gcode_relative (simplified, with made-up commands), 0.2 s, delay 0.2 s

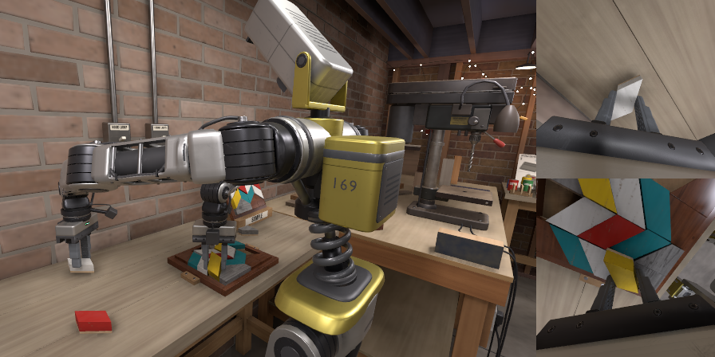R 284 81 46, 0 0 -100, -78 -63 0, 37. L 588 304 38, 0 0 -100, -66 75 0, 33. Base. Camera -254 552 439, 60 -77 -20, -78 -62 4

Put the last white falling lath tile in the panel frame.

T1 G91 G1 X8.2 Y-14.7 Z7.8 A0.0 B-0.1 C2.5 S66.7
T2 G91 G1 X-9.7 Y-13.2 Z17.8 A0.1 B0.6 C0.5 S28.6
